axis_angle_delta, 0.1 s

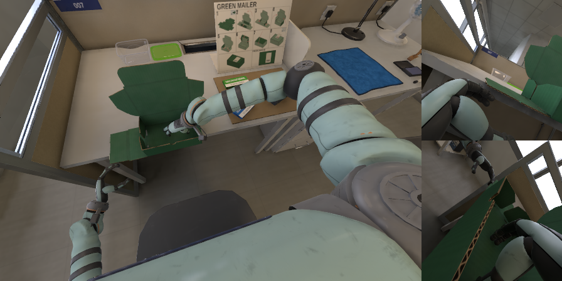R 472 6 14, 21 -1 -98, 16 99 2, 68, tips 9 -1 104, 16 79 105, 4 80 105. L 372 259 -28, 47 -87 -17, -87 -43 -22, 60, tips 13 -3 105, 18 -75 105, 4 -76 105. Base. Head -16 53. Camera 147 -20 553, 42 -17 -89, -28 -96 5

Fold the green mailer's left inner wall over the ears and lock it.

right position: 0.1 -0.2 -0.8; rotation: -0.33 0.94 0.03 0.1; gripper: 6.9; thumb: 0.3 0.0 0.0; index: 0.1 0.0 0.0; middle: 0.0 0.0 0.0
left position: 1.5 0.2 1.3; rotation: 0.72 -0.69 -0.09 6.3; gripper: 6.0; thumb: 0.0 -0.1 0.0; index: 0.0 -0.1 0.0; middle: 0.0 0.0 0.0
base: 0.0 0.0 0.0
